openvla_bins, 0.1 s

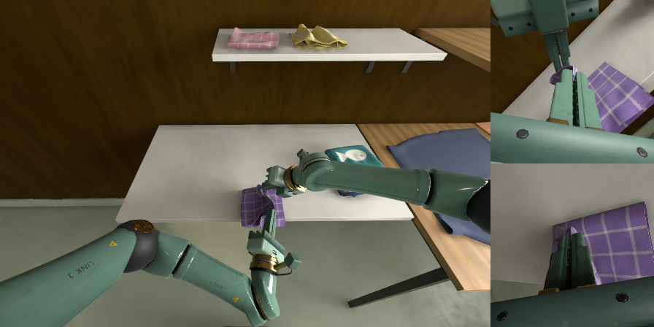R 69 73 633, -48 25 84, 85 35 39, 2. L 75 147 562, 21 -73 65, 55 64 54, 3. Base. Head 0 48. Camera 1347, 0 -67 -74

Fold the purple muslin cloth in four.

131 131 130 128 126 130 1 131 131 131 130 122 133 0 128 128 128 128 128
